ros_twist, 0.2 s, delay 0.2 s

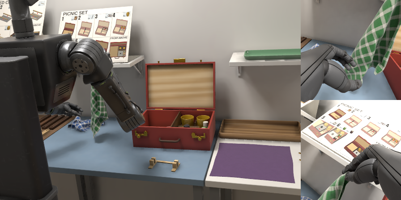R 493 -10 1177, 49 45 -75, 76 20 62, 0, tips 13 33 105, 20 38 104, 6 40 107, -8 36 47, -18 35 43. L 398 54 976, 29 -76 -57, -94 -35 -2, 29, tips 13 -19 105, 20 -60 105, 5 -61 105, -8 -34 55, -18 -33 50. Base. Camera -898 -758 1468, 90 32 -29, 30 -95 -8

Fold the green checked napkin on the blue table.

right_twist: {linear: {x: 0.000, y: 0.000, z: 0.000}, angular: {x: 0.00, y: 0.00, z: 0.00}}
right_gripper: {position: 0.000}
right_thumb: {thumb_x: 0.000, thumb_y: 0.000, thumb_z: 0.000}
right_index: {index_x: 0.000, index_y: 0.000, index_z: 0.000}
right_middle: {middle_x: 0.000, middle_y: 0.000, middle_z: 0.000}
right_ring: {ring_x: 0.000, ring_y: 0.000, ring_z: 0.000}
right_little: {little_x: 0.000, little_y: 0.000, little_z: 0.000}
left_twist: {linear: {x: 0.014, y: -0.040, z: 0.010}, angular: {x: -0.34, y: 0.05, z: 0.40}}
left_gripper: {position: 0.029}
left_thumb: {thumb_x: 0.000, thumb_y: 0.000, thumb_z: 0.000}
left_index: {index_x: 0.000, index_y: 0.000, index_z: 0.000}
left_middle: {middle_x: 0.000, middle_y: 0.000, middle_z: 0.000}
left_ring: {ring_x: 0.000, ring_y: 0.000, ring_z: 0.000}
left_little: {little_x: 0.000, little_y: 0.000, little_z: 0.000}
cmd_vel: {linear: {x: 0.000, y: 0.000}, angular: {z: 0.00}}
